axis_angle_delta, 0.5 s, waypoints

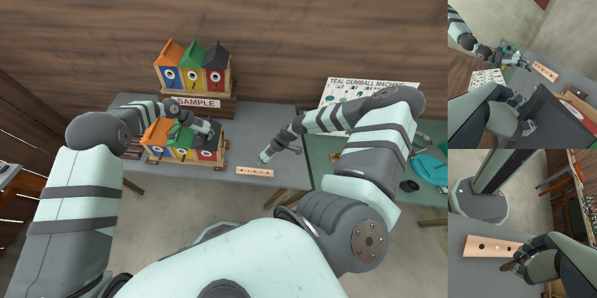R 367 -340 850, 22 -12 -97, -32 93 -19, 6, tips 13 35 103, 20 52 105, 5 55 105, -8 34 54. L 520 -87 979, 16 -9 -98, 45 89 -1, 16, tips 13 -25 105, 20 -53 105, 5 -54 105, -8 -34 56. Base. Camera 114 -25 1517, 50 -19 -85, -35 -94 0

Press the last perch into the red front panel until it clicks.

right position: 2.5 6.6 0.0; rotation: -0.49 -0.87 0.08 22.2; gripper: 0.0; thumb: 0.0 0.9 -0.3; index: -0.1 -0.3 -0.1; middle: 0.0 -0.5 -0.1; ring: 0.0 0.0 0.1
left position: 0.0 0.3 -1.2; rotation: 0.80 0.16 -0.58 1.2; gripper: 0.2; thumb: 0.1 -0.6 -0.1; index: 0.0 0.3 -0.1; middle: 0.0 0.0 0.1; ring: 0.0 0.0 -0.1
base: 0.0 0.0 0.0
